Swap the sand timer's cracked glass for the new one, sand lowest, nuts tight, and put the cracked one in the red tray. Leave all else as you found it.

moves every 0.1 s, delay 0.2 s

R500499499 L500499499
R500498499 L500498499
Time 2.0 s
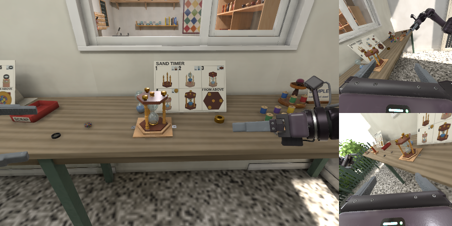C529 R547560335420536547560543568110e620583245 L429550318587522545536535413110e374570217 E473529

R500495499e500495501 L500495499e500496501
R500491499e500491500 L500491498e500491500
R500487498e500486500 L500487498e500487500
R500483498e500483500 L500484499e500483500
R500479499e500480501 L500480499e500480501
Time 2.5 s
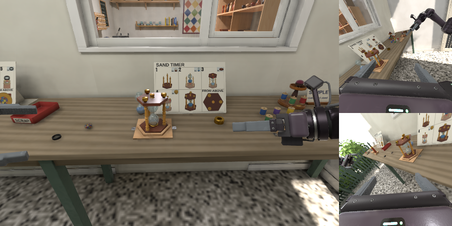C529 R547560335420536547559543568110e620583245 L429550317587522545536535413110e374570217 E473529

R500476499e501477502 L500476499e500478502
R500474499e501477504 L500474499e500478503
R500475499e501478504 L500475498e500478502
R500478499e500479501 L500478499e500479501
R500480499e500479500 L500480499e500480501
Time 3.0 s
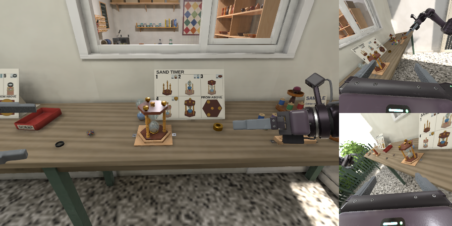C529 R547558335420536547559543568110e621583246 L429548318587522545536535413110e374570217 E473529

R500480499e500479500 L500479499e500480501
R500479498e500479501 L500478498e500480501
R500479498e500480500 L501480498e500480500
R500479499e500479501 L501480499e500480501
R501480499e500479501 L500479499e500479501
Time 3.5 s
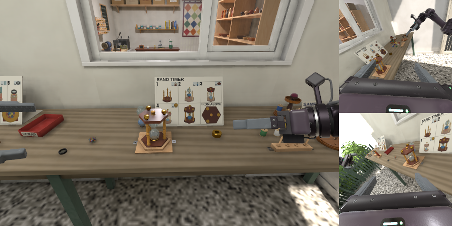C529 R547558335420536547559543568110e621583246 L429548317587522545536535413110e374570218 E473529

R500479499e500479501 L500478499e500479501
R500479499e500479501 L500479498e500480500
R500478498e500479501 L500479498e500479501
R500477498e500478501 L500478498e500478501
R500477499e500477501 L500477499e500478501
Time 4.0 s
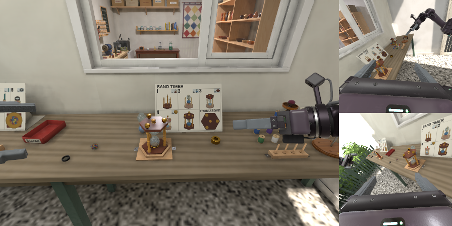C529 R547558335420536547559543568110e621583246 L429548317587522545536535413110e374570217 E473529

R500478499e501477501 L500478499e500478501
R500480499e500479501 L500480499e500480501
R500480498e500480500 L500480498e500480501
R500479498e500479500 L500479498e500479501
R500478499e500478501 L500478498e500478501
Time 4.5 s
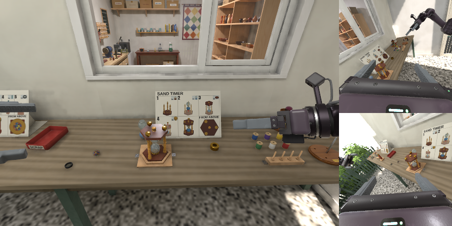C529 R547558335420536547559543568110e621583246 L429548318587522545536535413110e374570217 E473529

R500478499e500478501 L500478499e500478501
R500477499e500478501 L500478499e500478501
R500477498e501477501 L500477499e500478501
R501480498e500480500 L500480498e500481501
R501481499e500481500 L500481498e500481501
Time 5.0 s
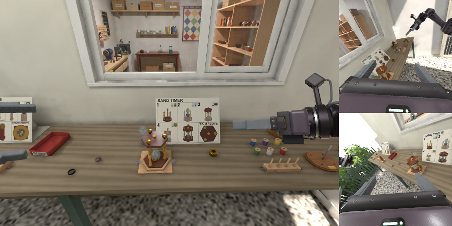C529 R547558335420536547559543568110e621584246 L429548318587522545536535413110e374570217 E473529

R500481499e500480500 L501482498e500481500
R500485499e499481498 L500484498e500482499
R500489498e499486498 L500488499e500486500
R500492498e500492500 L500493499e500492501
hold
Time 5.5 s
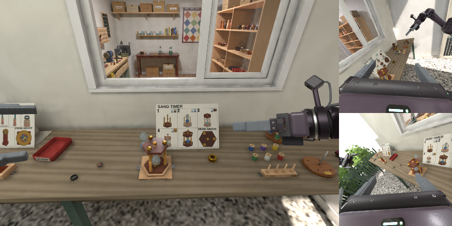C529 R547560335420536547560543568110e620584245 L429550317587522545536535414110e374571217 E473529

hold
hold
B502500498
B508501494
B516503488
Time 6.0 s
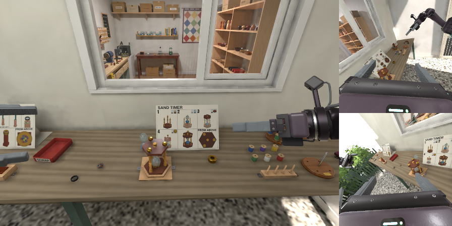C529 R547560335420536547559543568110e620583245 L429550318587522545536535413110e374570217 E473529

B524504482
B531505477
B537506472
B543507467
B547507464
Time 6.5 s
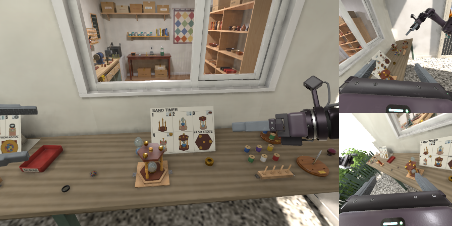C529 R547560336420536547559543568110e621583245 L429550318587522545536535413110e375570215 E473529

B550507462
B553507460
B554508459
B554508459
B552507460
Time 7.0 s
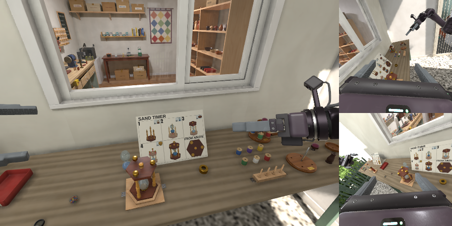C529 R547560335420536547560543568110e622583245 L429550318587522545536535413110e376570213 E473529

B549507462
B546507465
B541506468
B535505473
B529505478
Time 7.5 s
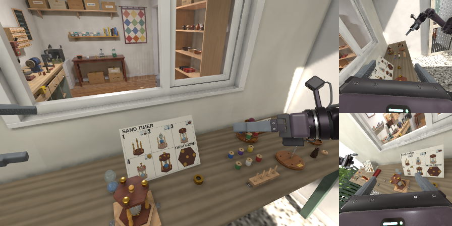C529 R547560335420536547560543568110e622583244 L429550317587522545536535413110e376570213 E473529

B522504483
B514502489
B506501495
hold
hold
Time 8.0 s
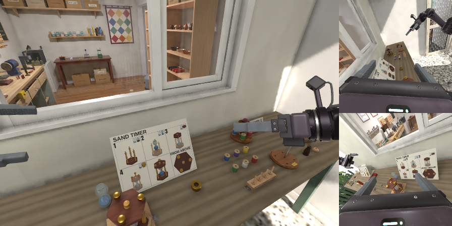C529 R547560334420536547559543568110e621583243 L429550317587522545536535413110e375570215 E473529

hold
hold
hold
hold
hold
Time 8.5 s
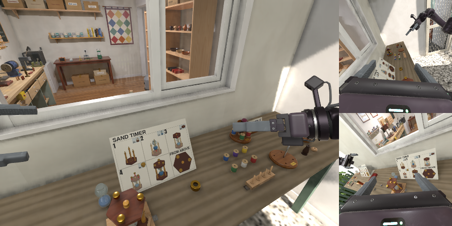C529 R547560335420536547559543568110e620583245 L429550318587522545536535413110e374570217 E473529

hold
E505503
E526515
E558533
E587549
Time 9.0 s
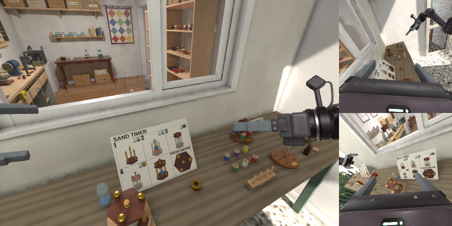C529 R548559335420536548560543567110e620583244 L430550318587522544535535413110e374570219 E474529

E602557
E597554
E572540
hold
hold
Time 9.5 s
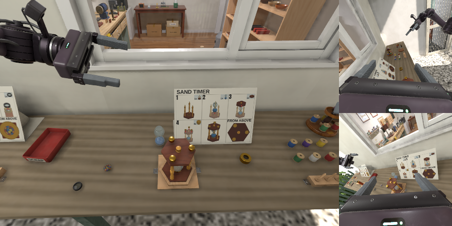C544 R591554304450536579584543533110e616577190 L478544342597522500492535407110e384564277 E501544

hold
hold
hold
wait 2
R493507504493504506460 L497514500498497502460
R486515508485508513460 L493529502495493505460
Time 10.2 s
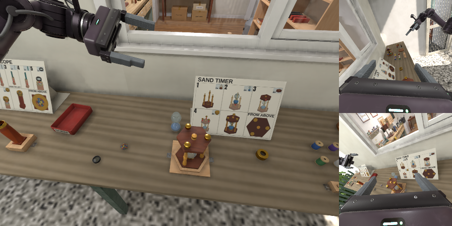C547 R598552295458536583587543525110e611576180 L489543344597522491483535408110e389563289 E506547

R481520512480512518460 L489541504493489506460
R478523514476515520500 L487548505492487507500
R476525514475517521460e521483525 L487552504491486507500
R476526514475520521460e521483529 L488553505491485507462
R477526514475522520469e521480533 L488553505491484507500
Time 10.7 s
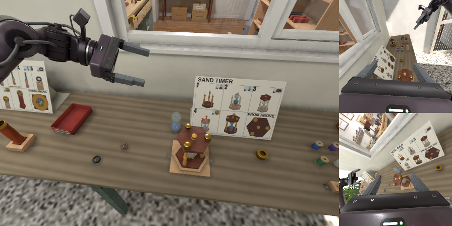C547 R588564303462554575568572483069e619569188 L484566347594533507500521402087e382567278 E506547

R477526514475523519500 L487553504492484506500
R476527514476525518500 L486553504492484505500
R476526515477526517500 L486552505492484505500
R477525514477527516500 L487552505493484504500
R477525514478529515500 L487549505493484504500
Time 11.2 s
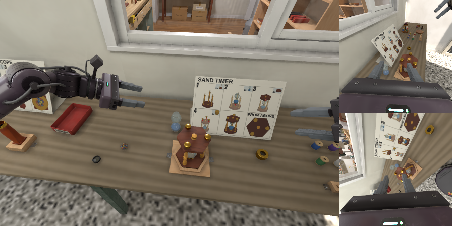C547 R577578310469572563526570433038e628559204 L478592350585545526525508404063e377569269 E506547

R477525514478530514500 L489541503494487503500
R477525514479531513500 L492529501497490502500
R477525514480532511500e490485561 L495516500498494501500
R476525513481532509500e485480557
R477524513482533507500e479473553
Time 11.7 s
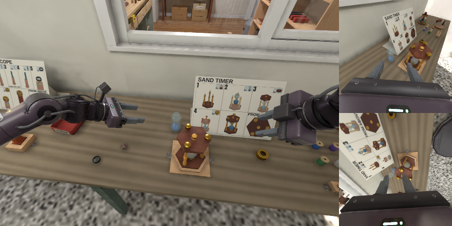C547 R564592319477587544465535413038e631549235 L473615352575553540547500412063e376570263 E506547

R477524513482534506500e474468549
R477524513483535505500e468467546
R478524513484536503500e462469544
R478524513485536502500e459482544
R478523513486536500500e457490542
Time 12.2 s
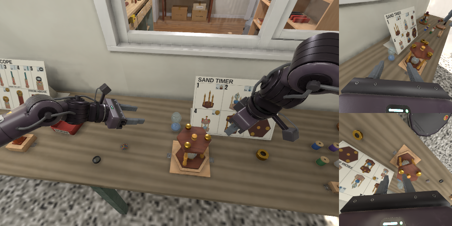C547 R551606327489597523415503447038e619534263 L472615352574553541548500412063e376570263 E506547

R479523513487535499500e455495539
R480521512489533498500e458503534
R486520507493523498500
R493518503496512498500
R499511500499505499500
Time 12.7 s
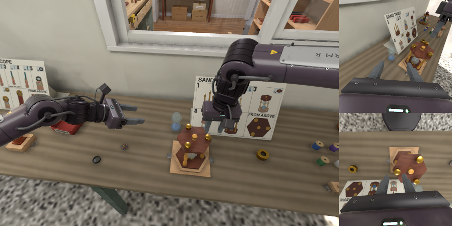C547 R540619334499600502400499509038e597529284 L472615352574553541548500412063e376570262 E506547

R501504499500502500500
hold
R500500499
hold
hold
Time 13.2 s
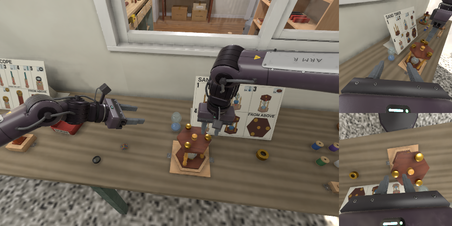C547 R539623335500600500401500517038e592532289 L472615352574553541548500412063e376570262 E506547

hold
R502499498
hold
hold
R501499498 L501499498
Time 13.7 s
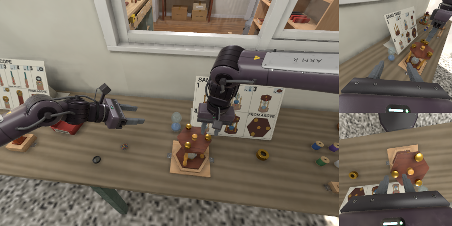C547 R539624335500600500401500516038e592532289 L472615352575553540548500412063e376570262 E506547

R502499497 L502498497
hold
hold
hold
R501509499500501500500
R501519500
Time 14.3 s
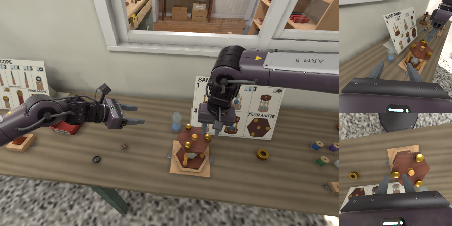C547 R539623335500600500401500516038e593532288 L473614351575553541548500412063e376570262 E506547

R502522500500502500500
R501519500
R501511499
R501503498
hold
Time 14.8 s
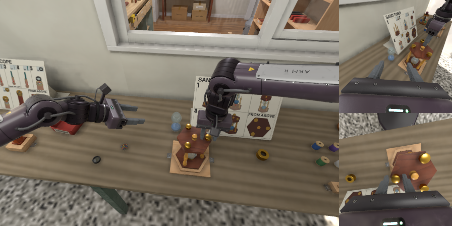C547 R539633335500600500402500518038e592537290 L473615351575553540548500412063e376570262 E506547

R501499498500500501477
hold
R501500499
hold
hold
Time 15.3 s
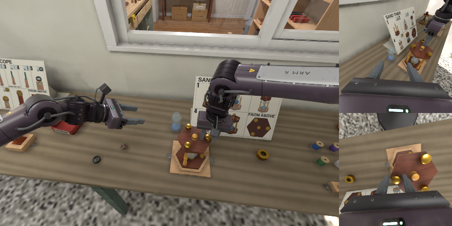C547 R539633335500600500402500519038e593537290 L473615351575553540548500412063e376570262 E506547

hold
hold
hold
R502499499500476500500e494492501
R501499499500451500500
R501499499501442500500
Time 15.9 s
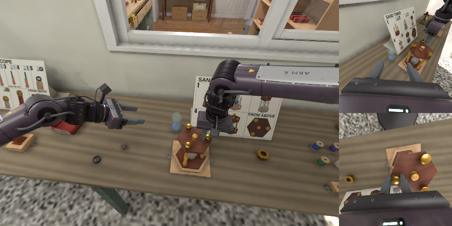C547 R539633335500600500402500518024e593537290 L473615351575553541548500412063e376570262 E506547

R501499499501441500500e491487500
R501499499500441500500
R501499499500441500500e489486500
R500499498500441500500e493492500
R500499498500441500500e496498501
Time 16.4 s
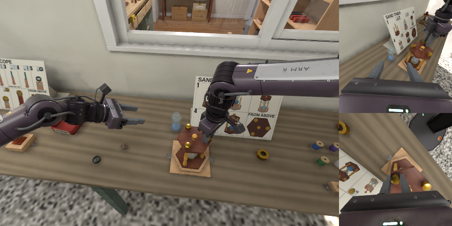C547 R539633335500600500434500425024e589530290 L473615351575553540548500412063e376570262 E506547

R500499498500441500500e498501501
R500499498500441500500e500502501
R500499497500441500500
R500499497500442500500e499501501
R500499497500441500500
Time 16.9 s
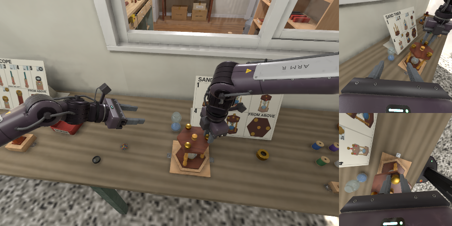C547 R539633335500600500539500408024e587528289 L473614351575553540548500412063e376570262 E506547

R501500498499441500500e498502502
R501500498499441500500e499504502
R501499497500442500500e500502501
R501499497500441500500e501503501
R501499497500441500500
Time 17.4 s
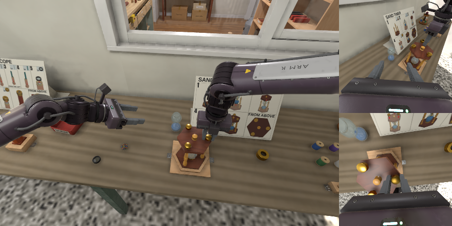C547 R539633335500600500600500495024e587527289 L473614351575553540548500412063e376570262 E506547

R502499498499441500500e498501501
R502499498499441500500e499504502
R502499498500442500500 L501499499
R502499498500442500500e498499501
R502499498500441500500e498502502
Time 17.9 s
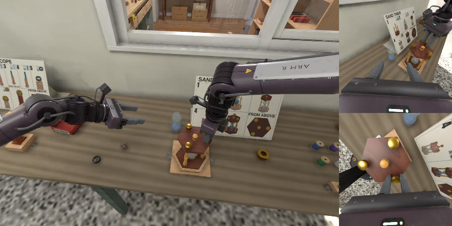C547 R539633335500600500547500588024e588527289 L473614351575553540548500412063e376570262 E506547

R502499498500441500510e498502502
R502499498500441500507
R502499499500449500500
R501499499500491500500
R500499499500536500500
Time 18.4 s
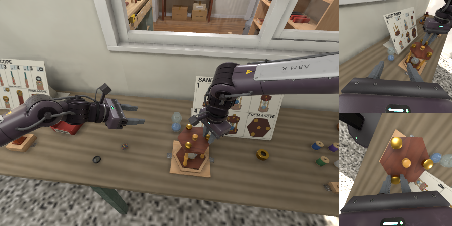C547 R539633335500600500442500581030e587526289 L473615351575553540548500412063e376570262 E506547

R500500499500555500500
R501500499500558500500
R501499499500559500500
R501499498500559500500
R501500498500559500500
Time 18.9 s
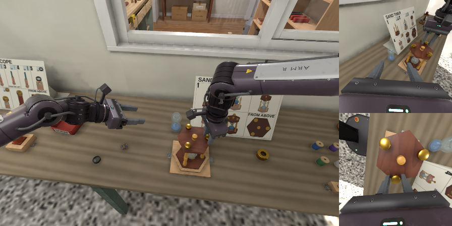C547 R539633335500600500489500599031e589530290 L473615351575553540548500412063e376570262 E506547

R501500499500559500500
R501499499500559500500e502511502
R501499499500558500500
R501499499500558500500e499502501
R501500498500559500500e497499501
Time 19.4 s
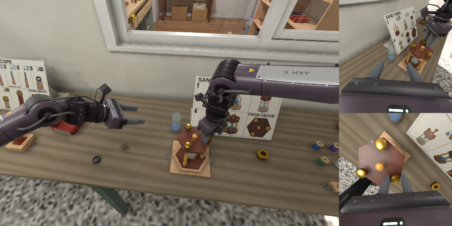C547 R539633335500600500590500543031e593539290 L473615351575553541548500412063e376570262 E506547

R500499499501559500500e497499501
R500500499500559500500e499501501
R501499499500559500500e497500502
R501500498500558500500e499501501
R501500498500558500500e498500501
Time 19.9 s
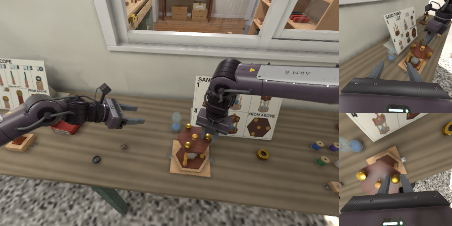C547 R539633335500600500585500447031e593538290 L473614351575553541548500412063e376570262 E506547

R501499499500559500500e498500501
R501499499500559500500e496500502
R501499498500559500500e498500501
R501499499500559500500e498500501
R501499499500559500500
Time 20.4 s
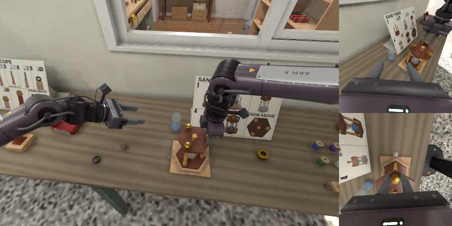C547 R539633335500600500489500401031e593538290 L473615351575553540548500412063e376570262 E506547

R501500499500558500500e499501501
R501500499500558500484
R500499499500559500500e499502501
R501500498500555501500e499498500
R501499498500534500500
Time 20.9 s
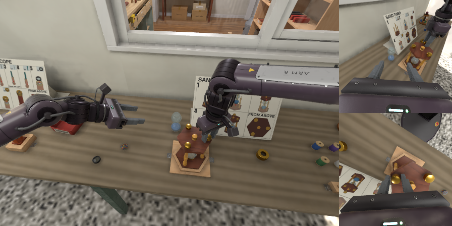C547 R539633335500600500406500466031e593539290 L473614351575553541548500412063e376570262 E506547

R501499498500512500500
hold
hold
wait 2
R501500499500475500500
R501500499500450500500
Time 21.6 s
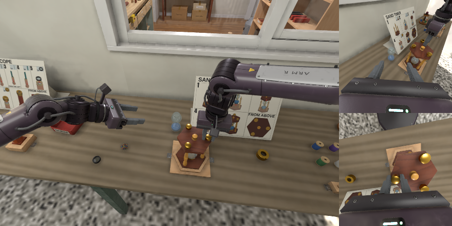C547 R539633335500600500402500519024e593539290 L473615351575553540548500412063e376570262 E506547

R501500499500442500500e494488500
R501500499500441500500
R501500498500441500500e493486499
R501500498500441500500
R501500498500441500500e490487500
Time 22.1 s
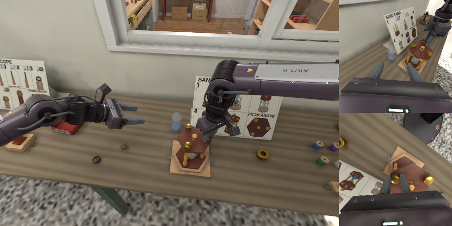C547 R539633335500600500419500441024e591534290 L473615351575553541548500412063e376570262 E506547

R501500498500442500500
R501500498500441500500e495494500
R501500498500441500500e498502502
R501500498500441500500
R501500498500441500500e498502502
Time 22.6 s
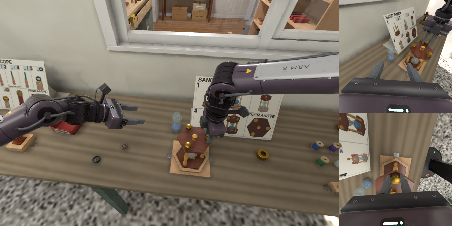C547 R539633335500600500518500402024e588527289 L473615351575553540548500412063e376570262 E506547

R501500498500441500500
R501500497500442500500e499502501
R501500497500441500500e499504502
R501500497500441500500e497502502
R501500498500441499500e497502502
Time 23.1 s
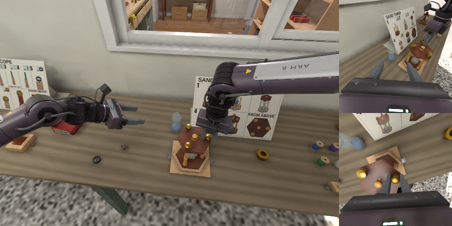C547 R539633335500600500596500473024e587527289 L473615351575553540548500412063e376570262 E506547

R501500498500441500500e498503502
R502500498500442500500e499503502
R502500498500442500500e498503502
R502500498500441500500e497500501
R502500498500441500500e499501501
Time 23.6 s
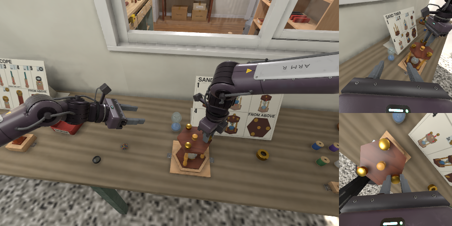C547 R539633335500600500566500575024e588527289 L473614351575553541548500412063e376570262 E506547

R502500498500442499500e497501502
R502500498500442500510e497501502
R502500498500441500507
R502500498500449500500
R501500499500491499500
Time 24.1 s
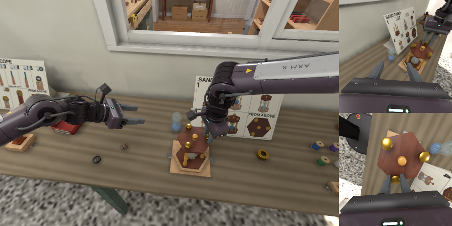C547 R539632335500600500461500592024e587527289 L473614351575553540548500412063e376570262 E506547

R501500499500535499500
R501499499500555500500
R501499499501559500500
R501499499501559500500
R501499499500559500500
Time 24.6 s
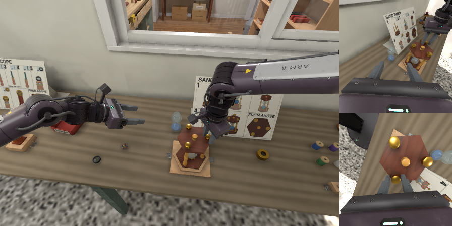C547 R539633335500600499467501594031e588528289 L473615351575553540548500412063e376570262 E506547

R501499499500559500500
R500500499500559500500
R500500499501559500500e503512502
R501500499501558500500e501507501
R501499498500558500500e499502501
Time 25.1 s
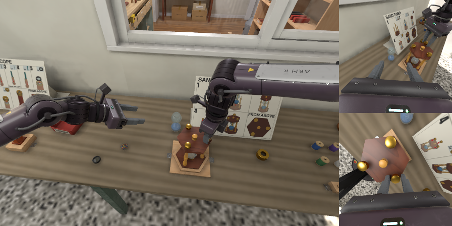C547 R539633335500600500571500570031e592537290 L473615351575553541548500412063e376570262 E506547

R501499498500559500500e499501501
R500499499500559500500e498499501
R501500499500559500500e498500501
R501499499500559500500e498500501
R501499499500559500500e499501501
